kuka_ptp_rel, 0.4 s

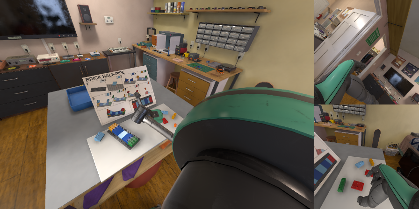R joints -4 25 1 120 -21 -108 122, 387 -435 71, 44 -21 -87, -45 -89 -1, 42, tips 15 8 124, 15 85 126, 6 44 74, -10 40 65, -22 39 60. L joints -24 12 81 143 95 -53 50, 281 449 426, 84 -54 -2, -53 -82 -22, 96, tips 15 12 123, 21 -106 124, 4 -106 125, -13 -107 122, -28 -104 102. Torso joints 325. Base. Head -51 36. Camera 77 -68 554, 48 -63 -62, -78 -63 4

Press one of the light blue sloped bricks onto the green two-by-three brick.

R: PTP_REL {A1 6.30, A2 0.64, A3 5.94, A4 -12.42, A5 -2.59, A6 1.13, A7 5.91}
R: GRIP(41.1)
